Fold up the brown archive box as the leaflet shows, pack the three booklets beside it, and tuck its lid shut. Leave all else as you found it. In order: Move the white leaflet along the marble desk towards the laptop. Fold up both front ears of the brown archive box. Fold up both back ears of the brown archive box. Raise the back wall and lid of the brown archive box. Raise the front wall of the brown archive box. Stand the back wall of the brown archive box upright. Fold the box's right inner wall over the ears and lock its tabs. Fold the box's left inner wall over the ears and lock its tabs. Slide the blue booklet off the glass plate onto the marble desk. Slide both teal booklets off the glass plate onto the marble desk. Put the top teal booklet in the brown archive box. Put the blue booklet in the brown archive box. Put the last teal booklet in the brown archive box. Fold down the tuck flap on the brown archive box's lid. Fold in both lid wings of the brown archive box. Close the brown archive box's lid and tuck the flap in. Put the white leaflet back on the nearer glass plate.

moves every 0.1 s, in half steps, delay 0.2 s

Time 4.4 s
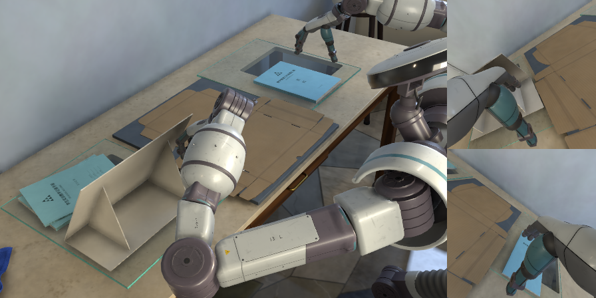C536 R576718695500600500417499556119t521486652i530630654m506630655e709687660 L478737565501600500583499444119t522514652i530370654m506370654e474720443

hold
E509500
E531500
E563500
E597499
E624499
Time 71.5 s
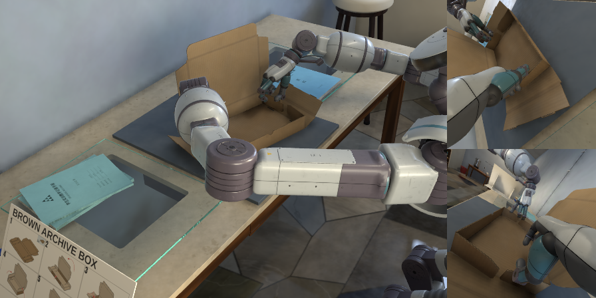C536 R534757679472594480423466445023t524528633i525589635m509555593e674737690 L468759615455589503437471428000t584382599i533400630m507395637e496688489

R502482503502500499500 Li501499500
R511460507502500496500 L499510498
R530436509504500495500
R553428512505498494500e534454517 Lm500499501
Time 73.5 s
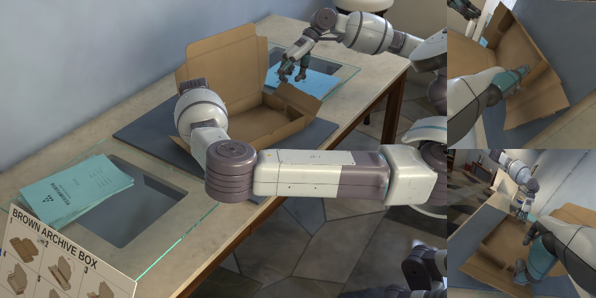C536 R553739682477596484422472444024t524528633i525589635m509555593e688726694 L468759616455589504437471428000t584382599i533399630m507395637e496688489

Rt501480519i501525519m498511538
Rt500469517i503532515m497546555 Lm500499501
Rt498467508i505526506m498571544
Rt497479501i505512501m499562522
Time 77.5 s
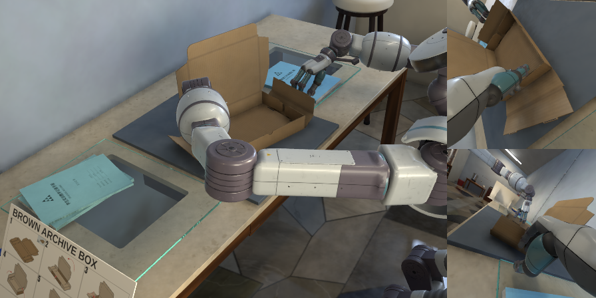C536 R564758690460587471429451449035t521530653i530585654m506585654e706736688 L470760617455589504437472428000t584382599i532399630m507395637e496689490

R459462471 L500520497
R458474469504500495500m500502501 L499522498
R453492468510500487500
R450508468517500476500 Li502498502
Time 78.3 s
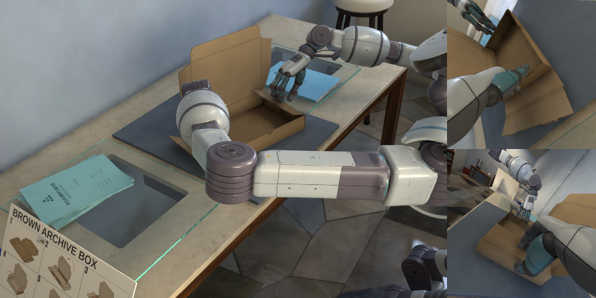C536 R546754677479597484422474443034t521530653i530583654m506585654e684730693 L470761617456590505437473428000t584382599i533400629m506396637e496690490

R485530494524500469500
R488530497522500470500i501500500m500503502
R490532497520500474500i500499500 Li503498502
R494534499517502477500
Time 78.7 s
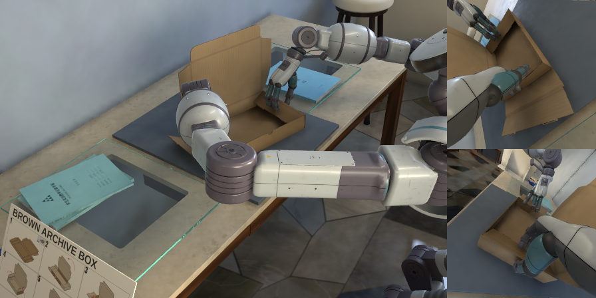C536 R544759676501600501419501441036t521530653i530587655m506585654e671724694 L470761617456590505437473427000t584382599i533400630m507395637e496690490

R500532503516502478500
R502524503512500483500
R505518506507500487500 Li502497501m500499501
R504512505505500491500t500504500
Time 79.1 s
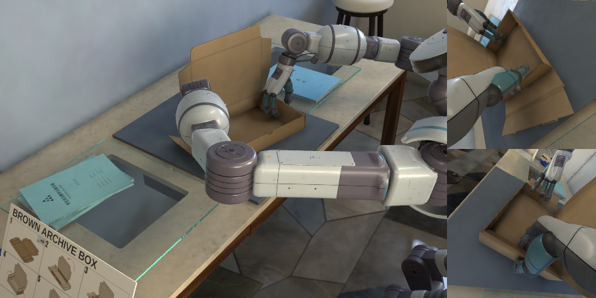C536 R544764676516598512420520443036t521530653i530586655m506588655e663722694 L470761617456590505437473427000t584382599i533400630m507394637e496690490

R501508504t500506500m500499499
hold
Rt500505500
Rt500504500
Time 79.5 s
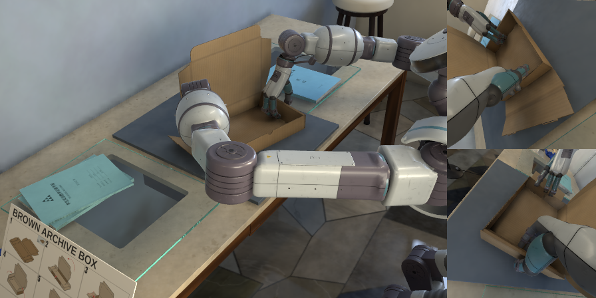C536 R545765676520597514421524443031t522535653i530586655m506587655e662722694 L470761617456590505437473427000t584382599i533399630m507395637e496690490

Rt500504500 Li502498502
Rt500504500
Rt499500500
Rt500505498i500496499m500498499 Lm499499501
hold
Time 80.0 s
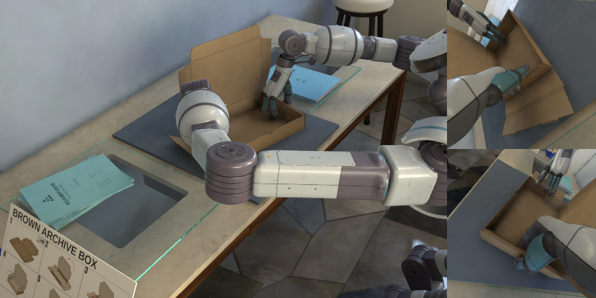C536 R545765676520597514421524443027t522539654i530586655m506587654e662722693 L470761617456590505437473427000t584382599i533400630m507395638e496690490

Ri500496499
Rt500505499i500496500m500498500 Li501497502m500499501
Rt500506499i500495500
Ri500494499m500497499
Rt501507498m500497499 Li502497501
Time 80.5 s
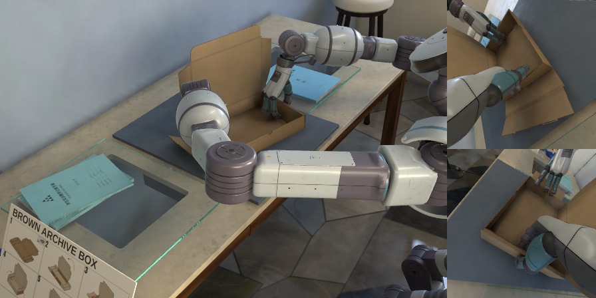C536 R545765676519597514421524443025t522540653i530585655m506586654e662722694 L470761617456590505437473427000t584382599i533400630m506395638e496690490

Rt501508497i500493498
R500504503498500501500t501509497m500497499
Rt501510497i500493498m500496499
Rt501511497i500492498 Lm501499500
R498504504498500501500
Rt501512497i500491498m500495499
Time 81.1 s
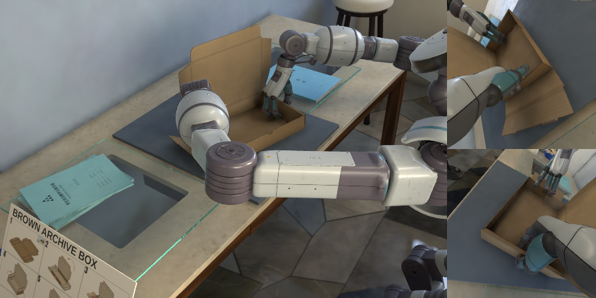C536 R545765676518597513421523443024t522541652i530584654m506586654e663722694 L470761617456590505437473427000t584382599i533399630m506395638e496690490

Rt501513496i500490498
R500504503500500500500 Li501498502
R500504503498500501500t501514495i499489497m500495498
R500504503498500501500t502515495m500494498
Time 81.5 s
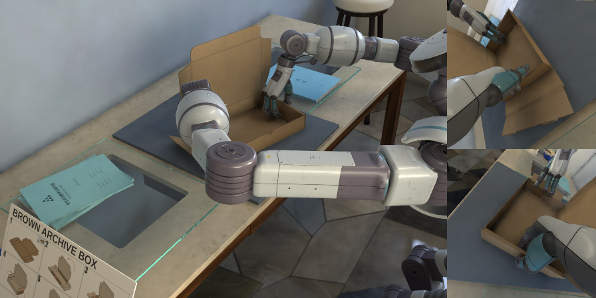C536 R545765677517598512421521443023t522541652i530584654m506586654e663723694 L470761617456590505437473427000t584382599i533399630m507395637e496690490

R500504503498500501500t502516495i500488497
hold
R498504504498500501500t502517495i500487497m500493498 Lm500499501
hold
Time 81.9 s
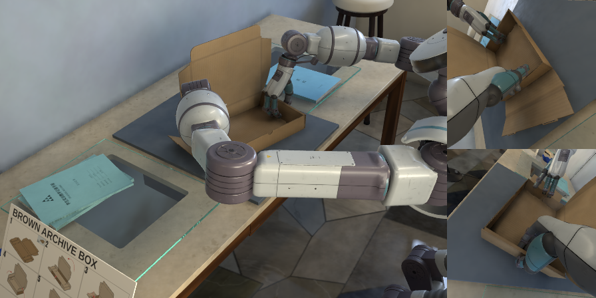C536 R546765677516598511420519443022t522542652i530584654m506585654e665723694 L470761617456590505437473427000t584382599i533400630m507395637e496690490

Rt502519494i499485496
R498504504498500501500
R501504504495500506500t502520493i499484495m500492497
R505506506488500517500t502521493i500483495e540510502 Li502497501
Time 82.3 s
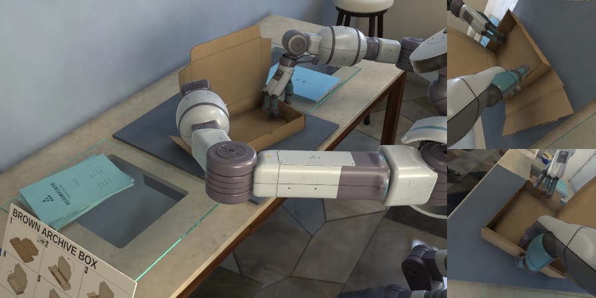C536 R545765677515598510420518442021t522543652i530583654m506585654e665724694 L470761617456590505437473427000t584382599i533400630m507395638e496690490

R507506509483500524500t502522492m501492497
R507508509480500526500t502522492i500482495 Lm499499500
R507508509480500526500i499480494m500491498
R509510508480500526500
